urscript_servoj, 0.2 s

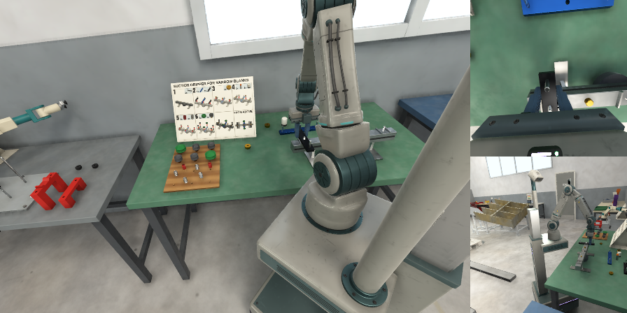R joints 32 23 -19 126 13 34 -19, 317 -298 905, -1 0 -100, -68 -74 0, 29. Torso joints 514. Base. Camera -33 451 1451, 56 -54 -63, -74 -66 -9
servoj([0.5655, 0.3960, -0.3382, 2.1981, 0.2279, 0.5855, -0.3277])
rq_move(187)
set_torso([0.514])
set_base([0.000, 0.000, 0.0000])

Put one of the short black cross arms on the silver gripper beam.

rq_move(210)
set_base([0.000, 0.000, -0.0001])
